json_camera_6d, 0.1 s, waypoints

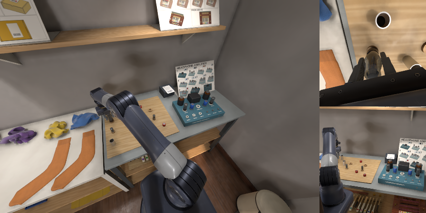R -379 81 828, 0 70 72, 83 -40 40, 38. Base. Camera 1566, 0 -70 -72
{"arm": {"position": [-0.379, 0.081, 0.828], "rotation": [-0.563, -0.593, 0.576, 0.827, -0.400, 0.395], "gripper": 0.038}, "base": [0.000, 0.000, 0.000]}

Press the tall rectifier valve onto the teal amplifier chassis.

{"arm": {"position": [-0.368, 0.057, 0.804], "rotation": [-0.563, -0.595, 0.574, 0.827, -0.400, 0.396], "gripper": 0.028}, "base": [0.000, 0.001, 0.000]}
